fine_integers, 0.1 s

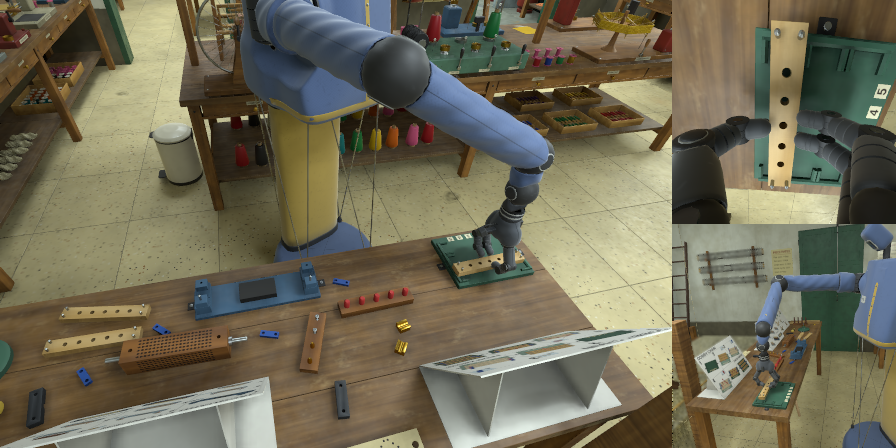R 798 22 50, 0 -1 -100, -93 37 0, 28, tips 0 -27 159, 15 24 160, -15 24 160. Base. Camera 1098 -800 880, -57 45 -68, 60 80 2
79845,2152,5000,17631,-25952,106,2806,0,-2696,15886,1517,2359,16014,-1517,2361,16010,0,0,0

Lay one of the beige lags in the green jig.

80099,2339,5111,17594,-26016,56,1336,0,-2145,15618,1517,1878,15810,-1517,1881,15805,-9,13,0
